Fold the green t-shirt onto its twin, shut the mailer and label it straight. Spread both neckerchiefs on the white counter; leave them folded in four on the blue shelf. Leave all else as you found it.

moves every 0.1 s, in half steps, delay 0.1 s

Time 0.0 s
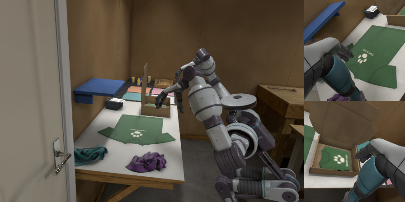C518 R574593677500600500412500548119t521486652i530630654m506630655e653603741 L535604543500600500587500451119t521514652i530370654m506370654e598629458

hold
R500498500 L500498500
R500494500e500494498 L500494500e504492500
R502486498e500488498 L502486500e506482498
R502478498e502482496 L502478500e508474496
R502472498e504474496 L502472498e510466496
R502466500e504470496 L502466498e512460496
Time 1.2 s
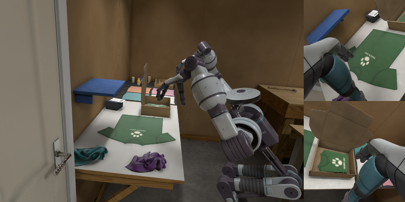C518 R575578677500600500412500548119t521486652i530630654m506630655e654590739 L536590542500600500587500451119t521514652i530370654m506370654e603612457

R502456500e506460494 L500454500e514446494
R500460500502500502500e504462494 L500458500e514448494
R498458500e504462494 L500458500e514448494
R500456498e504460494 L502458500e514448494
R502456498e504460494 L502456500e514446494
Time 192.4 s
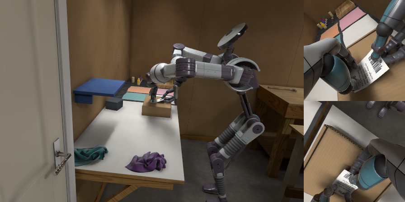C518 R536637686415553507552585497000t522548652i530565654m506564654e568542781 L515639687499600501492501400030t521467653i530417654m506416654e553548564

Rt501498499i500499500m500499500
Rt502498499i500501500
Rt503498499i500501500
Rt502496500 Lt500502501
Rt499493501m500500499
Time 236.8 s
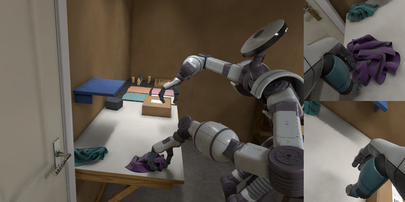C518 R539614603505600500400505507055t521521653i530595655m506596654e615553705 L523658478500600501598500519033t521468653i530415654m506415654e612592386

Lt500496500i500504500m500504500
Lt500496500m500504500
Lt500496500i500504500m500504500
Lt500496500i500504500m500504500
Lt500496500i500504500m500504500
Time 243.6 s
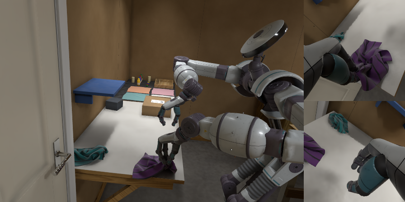C518 R535627537500600500400500508034t522531653i529586654m506585654e559556650 L529637459500600500578500437000t518451654i525433656m506436654e637567374

R505508458500504500500t500501500i500501500
R506514447500506500500i500499500m500499500e476508438
R508516441500506500500t500504500i500497500e473508432
R510518437500506500500t500499500i500500501m500499500e475514428
R510524437500506500500t499500500i500501500e477520427
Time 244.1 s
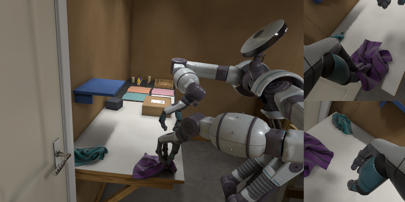C518 R536630525500600500401500512028t522535653i529583654m506583654e553558637 L529637459500600500578500437000t518451654i525433656m506436654e637567374

R506520439498508502500t500498500i501500500e481516429
R510528441500508500500i500499500e483524431
R508526441500506500500i500499500e487524431
R508528441500506500500e489524433
R508530445500508500500e491524434
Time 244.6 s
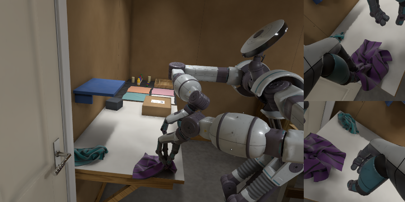C518 R538637509500600500402500518030t522533653i530584655m506583654e548564618 L529637459500600500578500437000t518451654i525433656m506436654e637567374

R506532447498508500500e494524438
R506534447498510502500
R506536449500510502500
R507534455500510500500
R503530464500508500500
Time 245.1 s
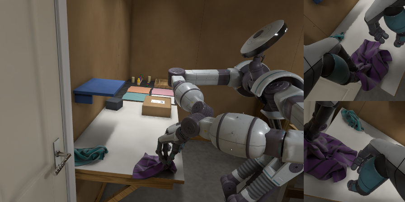C518 R540646495500600500404500527030t522533653i530583654m506583654e547571601 L529637459500600500578500437000t518451654i525433656m506436654e637567374

R504526474500506500500
R503518482500504502500e505532480
R501510492
R502504498498502500500
hold
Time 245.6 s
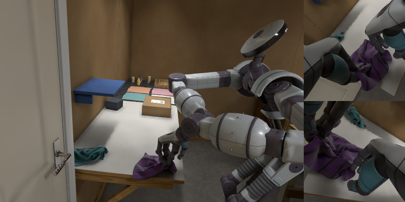C518 R541651490500600500405500531030t522533653i530583654m506583654e548579593 L529637459500600500578500437000t518451654i525433656m506436654e638567374

R500500500500500500500
R500502498
R500512498
R500522498
R500530498
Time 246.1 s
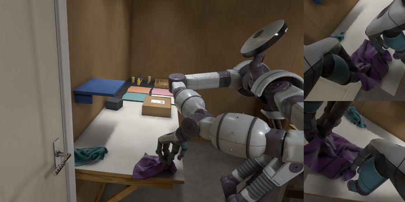C518 R541652489500600500405500531030t522533653i530583654m506583654e548579593 L529637459500600500578500437000t518451654i525433656m506436654e638567374

R500532498
R500532498
R498526498
R500518500
R500510502
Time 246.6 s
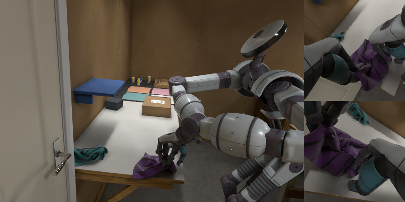C518 R540660489500600500405500531030t522533653i530583654m506583654e549584592 L529637459500600500578500437000t518451654i525433656m506436654e638567374

R500506502
R500504500
R500504500
R500504500
R500506500502498500500
hold
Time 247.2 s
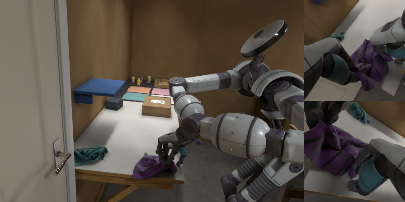C518 R541661489500600500405500531030t522533653i530583654m506583654e549585592 L529637459500600500578500437000t518451654i525433656m506436654e638567374

R500504500500500500500
hold
hold
Rt500501500m500499500
Rt500504500i500496500m500496500
hold
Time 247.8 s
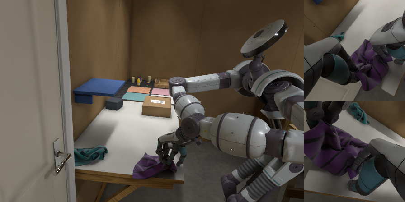C518 R541661489499600500405499531029t522533653i530583654m506583654e549585592 L529637459500600500578500437000t518451654i525433656m506436654e638567374

Rt500504500m500496500
Rt500503500i500496500m500496500
Rt500503500m500496500
Rt500504500i500496500m500496500
Rt500504500i500496500m500496500
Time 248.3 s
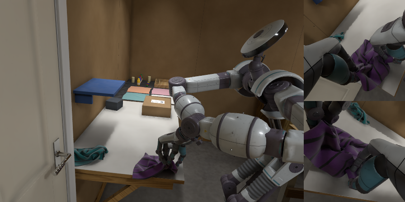C518 R541661489499600500405499531018t522538653i530577654m506576654e549585592 L529637459500600500578500437000t518451654i525433656m506436654e638567374

Rt500504500i500496500m500496500
Rt500505500i500496500m500496500
Rt500505500i500496500m500496500
Rt500505500i500496500m500496500
Rt500506499i500496500m500496500
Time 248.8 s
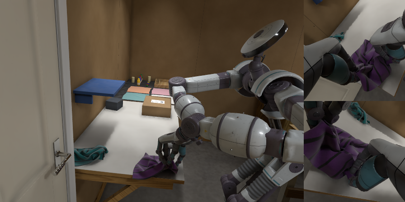C518 R541661489500600500405500531007t522543654i530571654m506570654e549585592 L529637459500600500578500437000t518451654i525433656m506436654e638567374

Rt500507499i500496500m500496500
Ri500495500m500495500
Rt500504500i500495500m500495500
Rt499504500i500495500m500495500
Rt499505500i500495499
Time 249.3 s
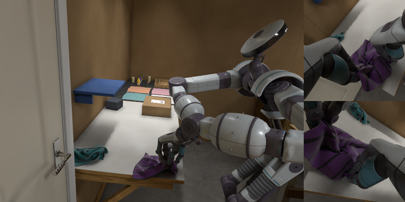C518 R540661489500600500405500531000t522548653i530565655m506563654e549585592 L529637459500600500578500437000t518451654i525433656m506436654e637567374

Rt500506500
R500504500t500503499
Rt501513495i500490496m500496498
Rt503523490i499482493m501492496
Rt504531487i498478491m501490495
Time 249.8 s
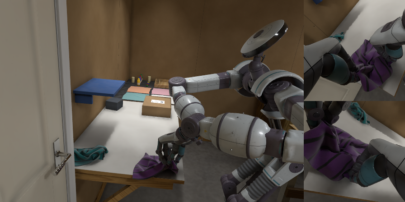C518 R541661489500600500405500531000t521551653i530563655m506560654e549585592 L529637459500600500578500437000t518451654i525433656m506436654e638567374

Rt504529487
R500504500
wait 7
R500506500
hold
R500504502
hold
hold
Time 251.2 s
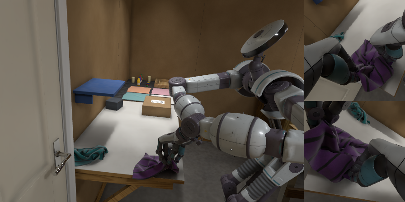C518 R541661489500600500405500531000t520552653i531561654m506558654e549586592 L529637459500600500578500437000t518451654i525433656m506436654e638567374

R500504500
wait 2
R500500504e502508506
R500496506500498500500e503516512 L500500500500498500500
R499492508
R499488510500498500500 L500498502500496500500
R499482512500498500500 L500496500500496500500
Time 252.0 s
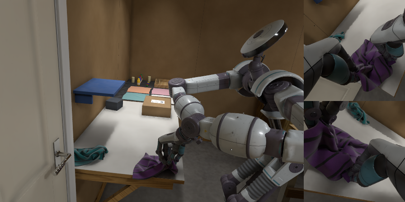C518 R540660490500600500405500530000t520552653i531561654m506558654e549588594 L529637459500600500578500438000t518451654i525433656m506436654e638567374

R501482514500496500500 L500496500500494500500
R499482516500496500500 L498494502500494500500
R497478520500496500500t501499500i498502500m500506501 L498494502498494500500
R496474522502496498500i498503500 L498492502498494500500
R496472524502496498500t501500500 L498490504500492500500
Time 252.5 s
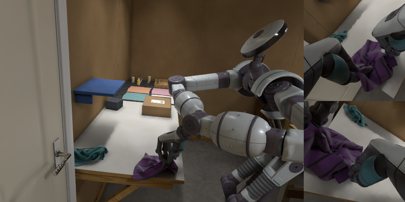C518 R540654495500600500404500527000t520551653i531564655m506561654e549585599 L528636459500600499582500442000t518451654i525433656m506436654e638567374

R496470526500496500500t502514495i499492496m500498498 L498488506500492500500
R496468530500494500500t503517494i499489495m500495497e499474536 L498488506500492500500
R492462535500494500500t503513496i500491497m500497498e499466542 L496486506500492500500
R493460539500494500500t502507498i500495499m500499500e499466546 L495484508500490500500
R493458543500494498500t502500500i501499500m500501501e502468550 L495482510500488500500
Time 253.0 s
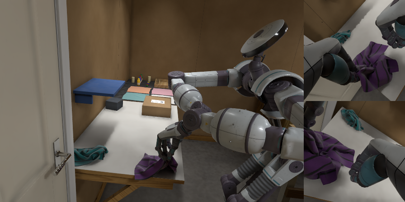C518 R539646503500600500403500522000t520553653i530565655m506563654e548578608 L528632461500600500586500449000t518450654i525433656m506436654e637566374

R491454545500494498500 L495478512500488500500
R487450547500494500500t501500500i500500499 L493472519500488500500
R486452551500494500500t501501499i500499499 L494470525498488500500
R484448553500494500500m500499499e512462563 L492466531498488500500
R482446555502492500500t501502499i500498499e515458565 L490464533500488500500
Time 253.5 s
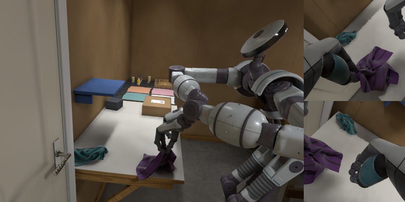C518 R536633515500600500401500517000t520551653i531566655m506564655e549570623 L526625465500600499591500458000t518450654i525433656m506436654e633568375

R482446557502492500500e519460567 L489460537500488500500
R482448559500494498500e523466571 L489460541500486500500
R478448562500494498500e525466572 L489458545500486500500
R478450562500494498500e527470570 L487460545500488500500e445512520
R478450562500494500500e531472570 L487460545498488500500e439508522
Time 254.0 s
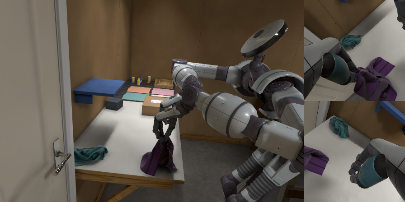C518 R531619530500600500401500510000t520551652i531565654m506563654e555560641 L524615476500600500595500469000t518450654i525433656m506436654e622572378

R478450562500494500500e535470570 L485460545498488500500
R480456562 L487464549500490500500
R480458558 L485464545500494500500
R486474535500500500500 L490478529
R495490512 L497494510498498500500
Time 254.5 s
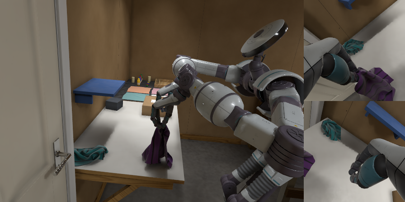C518 R526607546500600500400500507000t520551652i531565654m506563654e563554658 L520605487500600500597500477000t518450654i525433656m506436654e607574385

L500500498
hold
hold
L500500502
R498500502
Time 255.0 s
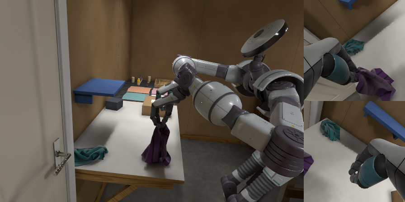C518 R526607546500600500400500507000t520551652i531565654m506563654e564553659 L520605487500600499598500478000t518450654i525433656m506436654e605575386

R498500502 L500500502
Rt501503500
L500500500
hold
Rt501502499
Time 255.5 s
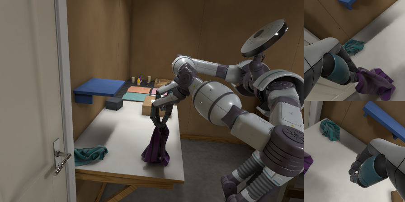C518 R525607546500600500400500507000t520552653i531566654m506564654e564553660 L520605488500600499598500478000t518450654i525433656m506436654e604575386

R497492512 L497494510
R487474537 L488478533502496500500
R478460558e533480548 L482464553502494500500
R475456568e540476553 L480460564500494500500
R475456568e542478553 L479460566498494500500
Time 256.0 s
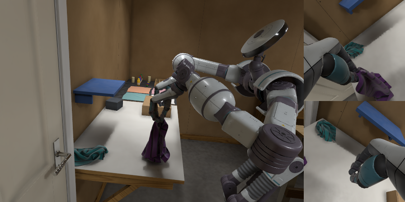C518 R522601555500600501400500507000t520552652i531566654m506564654e568551665 L517600495500600500598500480000t518450654i525433656m506436654e597576390

R475454566 L479458566498492500500
R476458564 L479462566500492500500
R475460566 L477462568500494500500e428486561
R475462568 L477464570500494500500
R475466570 L477466570498494500500
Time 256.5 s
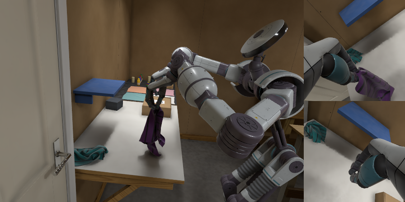C518 R516590572500600500400500507000t520552652i531566654m506564654e579547678 L511590512500600500599500486000t518450654i525433656m506436654e577575405

R475470570 L477470570498494500500
R473470568e541492537 L477472570500494502500
R475474568 L477474570500494502500
R477476568 L479478568e453482566
R477480568 L479480568500498500500e458480561
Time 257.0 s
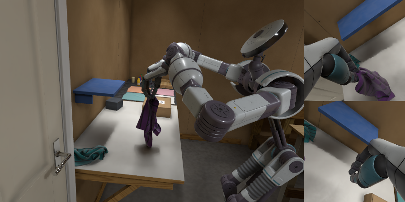C518 R509582590500600500400500507000t520552652i531566654m506564654e589546688 L505582531500600500600500492000t518450654i525433656m506436654e561571424

R477482568 L479482568
R477482566 L479484566
R478484562 L480486562
R480486560e529496520 L482488557
R484488553e525496516 L484488555
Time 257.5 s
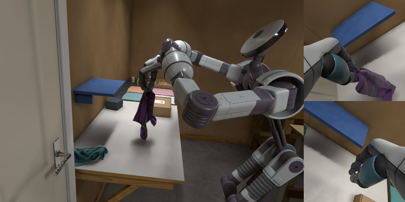C518 R503578607501600500400501507000t520552652i531566654m506564654e598547695 L500578548501600499600499492000t518450654i525433656m506436654e551567440

R485488549 L484488551
R485496547 L485496547
R483492543 L485492543
R487494539 L487496539
R490496533 L488496535
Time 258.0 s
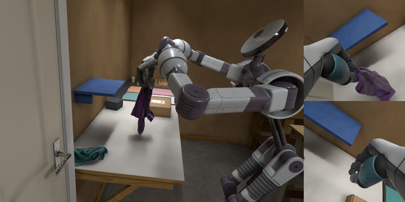C518 R499575620501600500400501507000t520552652i531566654m506564654e603548699 L496576561501600499600499492000t518450654i525433656m506436654e546564453

R490496531 L490494531
R492498527 L492496527
R494498523 L494498523e495490516
R495498514 L495498516
R497498508
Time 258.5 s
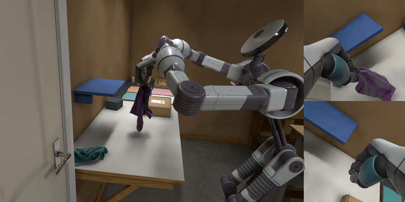C518 R497575627500600500400500507000t520552652i531566654m506564654e606549700 L493575568501600500600499492000t518450654i525433656m506436654e543563461

hold
L500502498
hold
hold
hold
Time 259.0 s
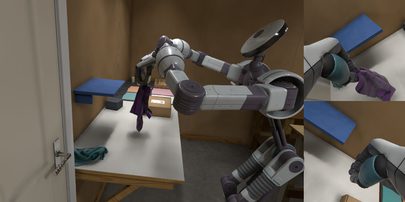C518 R496575628500600500400500507000t520552652i531566654m506564654e606549700 L493575568500600500600500492000t518450654i525433656m506436654e543562462

R500500498
L500500498
hold
hold
hold
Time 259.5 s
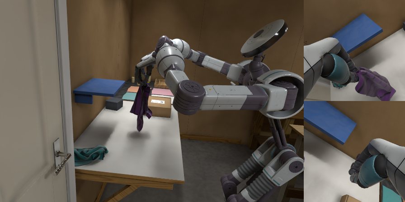C518 R496575628500600500400500507000t520552652i531566654m506564654e606549700 L493575568500600500600500492000t518450654i525433656m506436654e543562461

hold
hold
hold
hold
hold
